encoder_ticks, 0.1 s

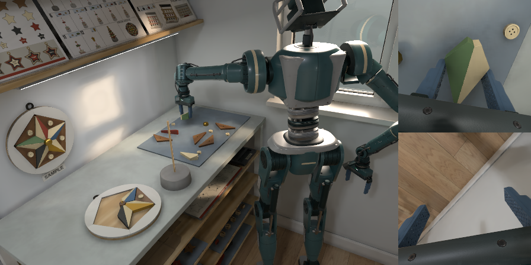R joints -43 38 -22 90 -163 36 -81, 39 -334 630, 0 2 -100, 95 33 1, 110. L joints 81 65 -109 66 98 -64 -38, 463 526 919, 0 0 -100, 61 80 0, 53. Torso joints 511. Base. Camera -1192 468 1700, 88 0 -48, -5 -100 -8
1558,2476,1801,3068,195,2457,1126,110,2972,2791,806,2796,3166,1319,1614,53,511,0,0,2048

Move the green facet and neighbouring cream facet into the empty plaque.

1556,2475,1802,3069,192,2457,1127,110,2972,2793,807,2798,3166,1320,1614,47,511,-2,1,2050
